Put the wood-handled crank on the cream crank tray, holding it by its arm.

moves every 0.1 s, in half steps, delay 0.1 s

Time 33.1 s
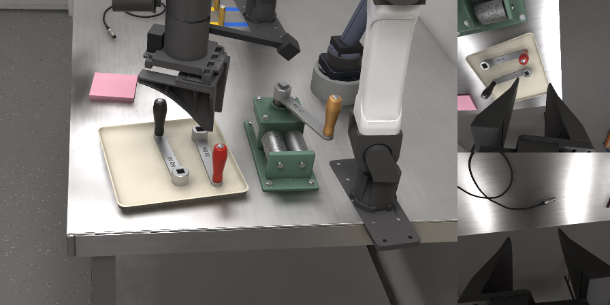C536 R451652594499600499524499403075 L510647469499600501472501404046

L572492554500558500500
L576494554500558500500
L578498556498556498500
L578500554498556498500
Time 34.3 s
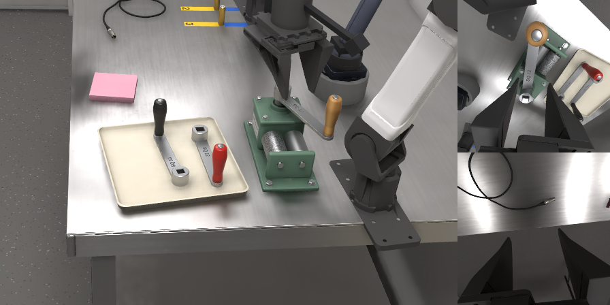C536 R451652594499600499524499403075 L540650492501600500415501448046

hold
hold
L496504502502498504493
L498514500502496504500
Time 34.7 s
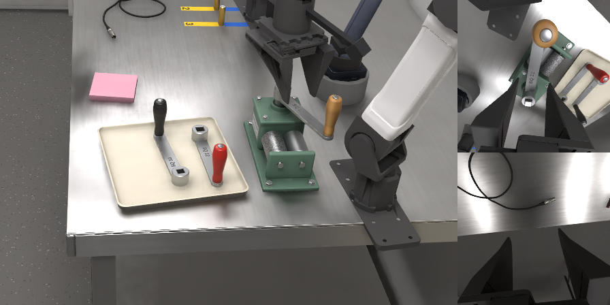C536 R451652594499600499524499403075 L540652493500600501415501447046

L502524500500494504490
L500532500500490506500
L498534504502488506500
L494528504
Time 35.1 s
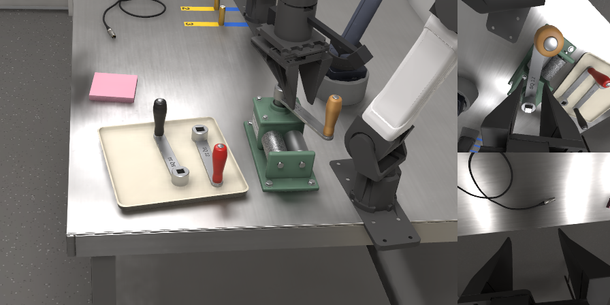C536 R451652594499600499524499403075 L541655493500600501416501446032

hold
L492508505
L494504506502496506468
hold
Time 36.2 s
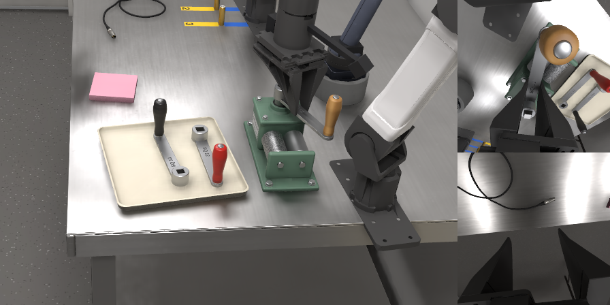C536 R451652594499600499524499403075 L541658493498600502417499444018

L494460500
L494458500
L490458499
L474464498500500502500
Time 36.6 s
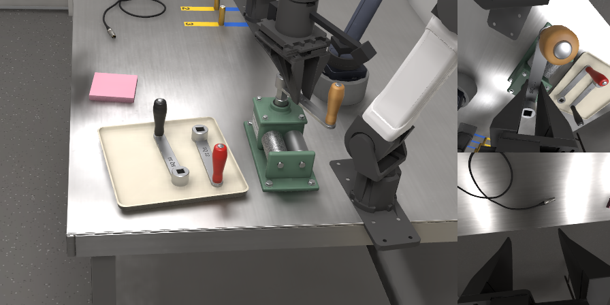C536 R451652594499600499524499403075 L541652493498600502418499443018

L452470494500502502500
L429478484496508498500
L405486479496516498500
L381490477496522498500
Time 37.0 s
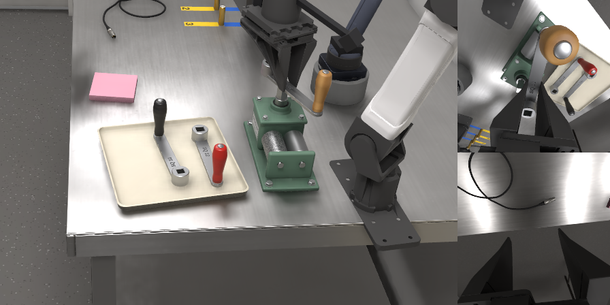C536 R451652594499600499524499403075 L534648493497600502419499441018

L365492475498528498500
L356496475498532498500
L351500476498534498500
L352506474498534498500
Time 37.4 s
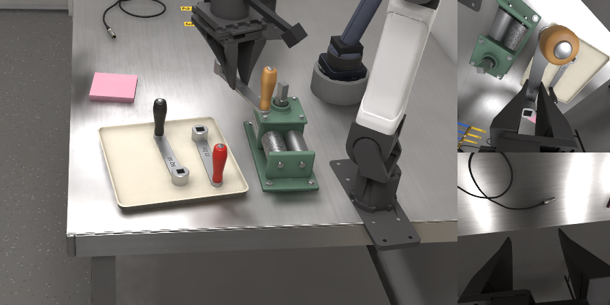C536 R451652594499600499524499403075 L514647490498600501415499447018

L354512473498534498500
L358522471498532498500
L366532471498532496500
L387544477498528496500
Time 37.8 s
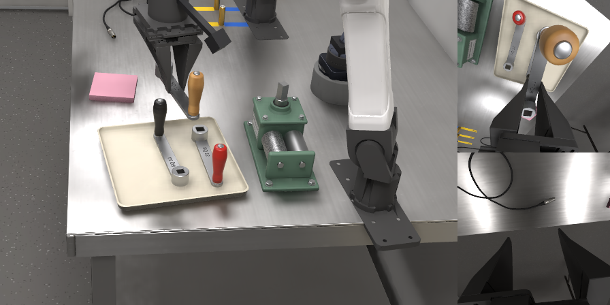C536 R451652594499600499524499403075 L491649486498600501410499457018

L413552483498524496500
L445552488
L468546494
L482530499
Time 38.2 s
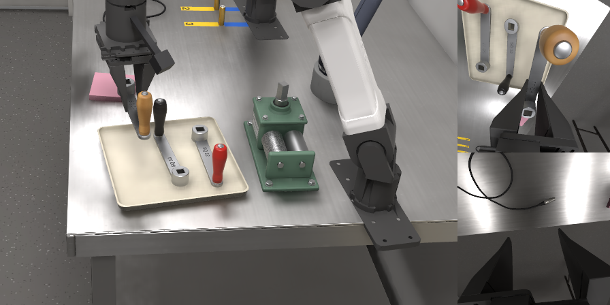C536 R451652594499600499524499403075 L478657483501600500406501465018

hold
hold
L494504500
L496506500
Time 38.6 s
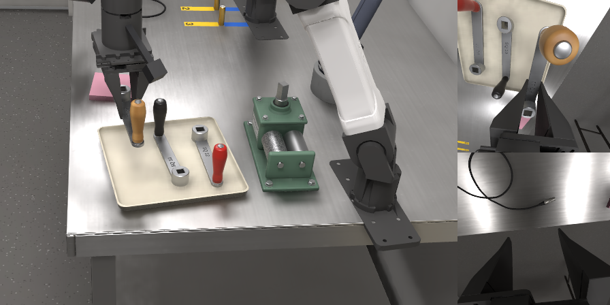C536 R451652594499600499524499403075 L477659483500600500406500467018

L498518498
L500532496
L500550496500502502500
L496562498
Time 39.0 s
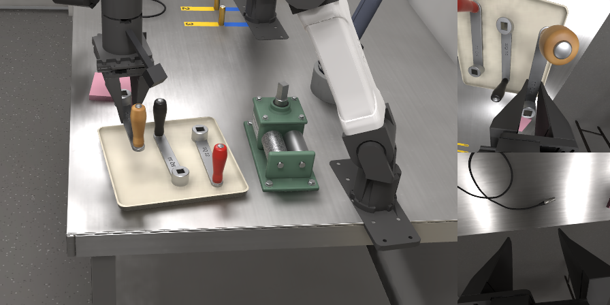C536 R451652594499600499524499403075 L478663483502600499406502467018

L490570499501502508500
L482570501
L478566502
L476558502
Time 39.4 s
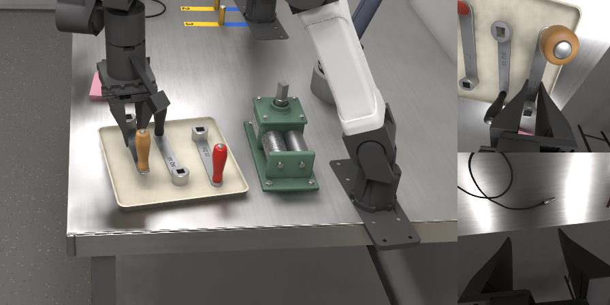C536 R451652594499600499524499403075 L479673482502600499406502467018

L480548502
L484534503
L488522501502500506500
hold
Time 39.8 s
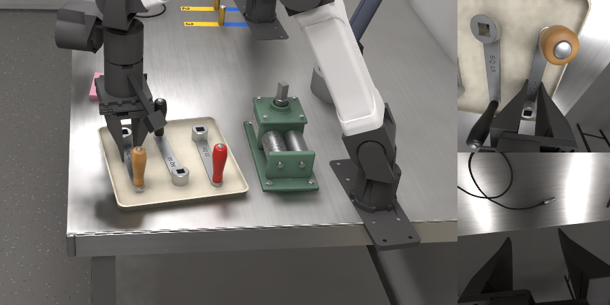C536 R451652594499600499524499403075 L478679483500600500405500467018

hold
L492504501502500502511
hold
hold
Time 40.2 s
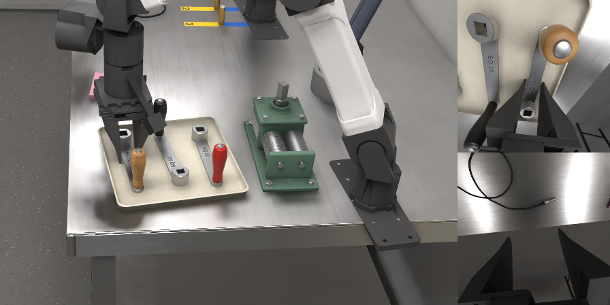C536 R451652594499600499524499403075 L477679483499600500406499467029

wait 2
L494494500
L496482500
L496458500
L502436500500502500500
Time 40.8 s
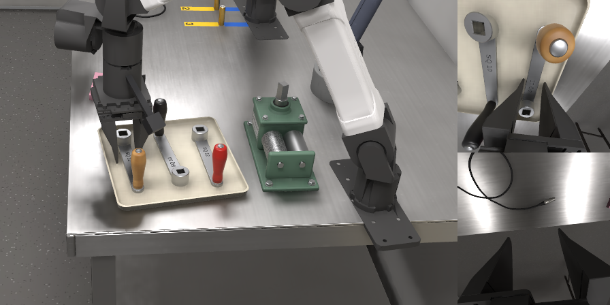C536 R451652594499600499524499403075 L477679483498600500406499467029

L506408498
L510394495500502498540
L515392493498502494540
L519402493499502492540
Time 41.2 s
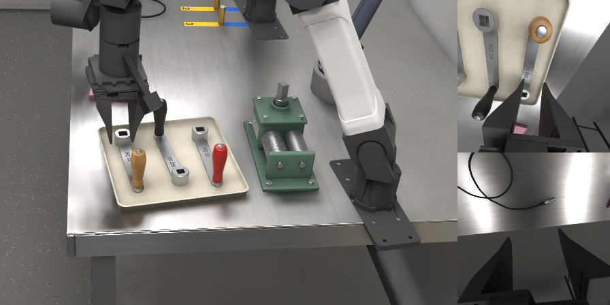C536 R451652594499600499524499403075 L474666483494600501406495467029

L525422494497502490540
L527444494497502490540
L527466494497502490530
L521480494499500492500
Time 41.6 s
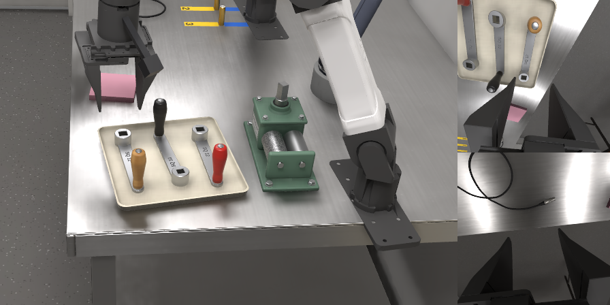C536 R451652594499600499524499403075 L474655483494600501406495467066

hold
hold
hold
hold
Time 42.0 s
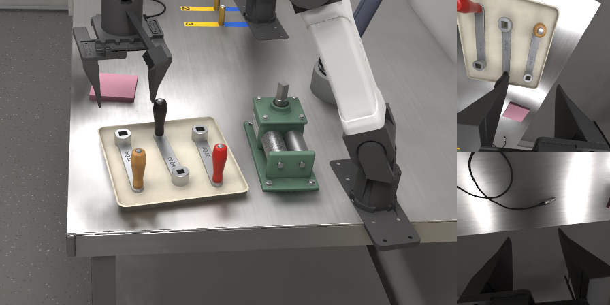C536 R451652594499600499524499403075 L476653483498600501406498467074

hold
hold
hold
hold
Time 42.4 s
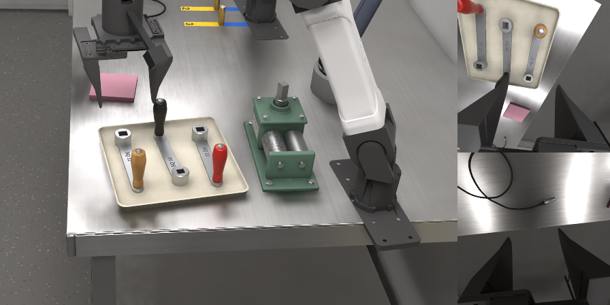C536 R451652594499600499524499403075 L477653482498600501406498467074

hold
hold
hold
hold
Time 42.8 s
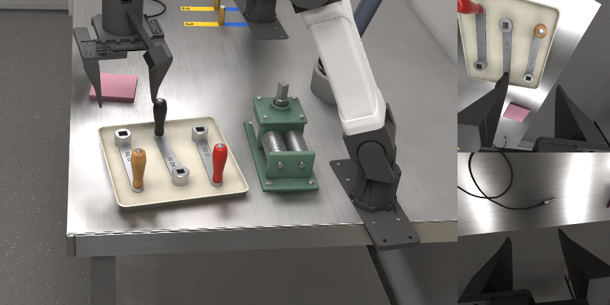C536 R451652594499600499524499403075 L477653482498600501406498467074

done
